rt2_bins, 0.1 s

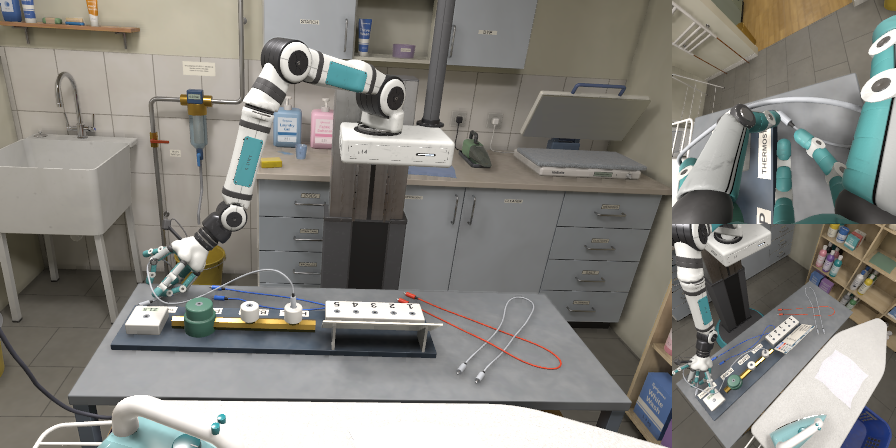R 459 -567 51, 33 -69 -64, -23 60 -77, 26, tips 0 -21 146, 113 -36 129, 12 17 147, -12 17 147, -112 -37 129. Base. Camera 1527 -186 706, -91 5 -40, 3 100 6

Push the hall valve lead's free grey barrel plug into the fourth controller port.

0 128 123 125 128 128 130 214 128 128 128 128 128 128 128 128 128 128 128 128 128 128 128 128 128 128
